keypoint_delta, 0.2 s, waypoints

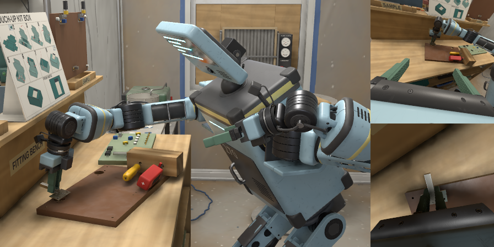R -405 546 1368, -19 98 6, 33 0 94, 13. L 84 305 1094, -81 39 44, 48 1 88, 110. Base. Camera 600, 0 24 97, 100 0 0

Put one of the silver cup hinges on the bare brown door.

R500502500504500513496500487 B500500500
